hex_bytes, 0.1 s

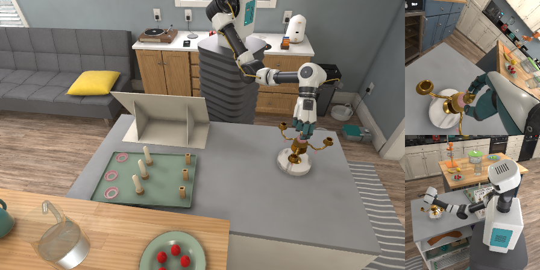R 378 614 670, 0 100 0, -21 0 -98, 33, tips 15 23 125, 23 70 125, 6 70 125, -10 41 66, -21 39 59. Base. Camera 798, -2 68 74, 100 3 0

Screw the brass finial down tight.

7F68048028037FA7F8AED7FA8297FF7FE7C38068007E1809800800800800800800800800800
